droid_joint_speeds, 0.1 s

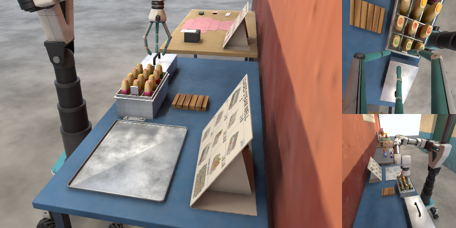R joints 103 5 -110 86 -75 79 97, 438 105 212, -4 -10 -99, -94 35 0, 57, tips 0 -35 200, 30 18 200, -31 17 199. Torso joints 435. Base. Camera 666 -1355 689, -10 87 -49, 99 10 -1

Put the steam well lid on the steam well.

[0.01, 0.03, 0.00, 0.03, 0.00, -0.01, 0.00, 0.68, 0.000, 0.000, 0.000, 0.000, 0.000, 0.000, 0.000, 0.000, 0.000, 0.000, -0.001, 0.013, 0.52]
